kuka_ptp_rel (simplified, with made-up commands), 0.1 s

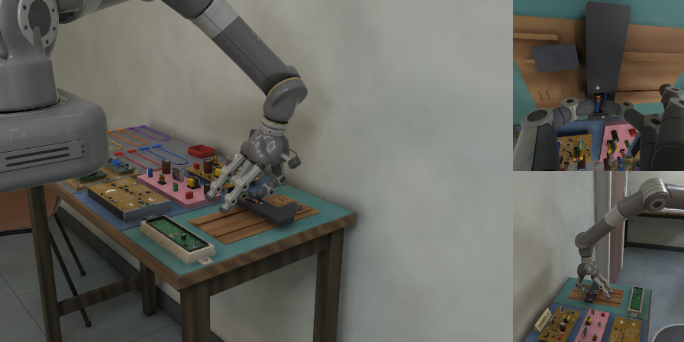R joints -36 75 -34 72 -102 -68 1, 649 239 32, -14 20 -97, -99 -2 14, 12, tips 0 -19 158, 30 108 169, 0 16 161, -30 108 170. Torso joints 895. Base. Camera -115 -719 521, 59 74 -33, 78 -62 1

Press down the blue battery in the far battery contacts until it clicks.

PTP_REL {A1 -0.09, A2 -0.42, A3 -0.08, A4 0.45, A5 -0.06, A6 -0.06, A7 -0.09}
GRIP(12.8)
SET_index({index_x 0.0, index_y 5.8, index_z -3.6})
SET_ring({ring_x 0.0, ring_y 5.0, ring_z -4.3})
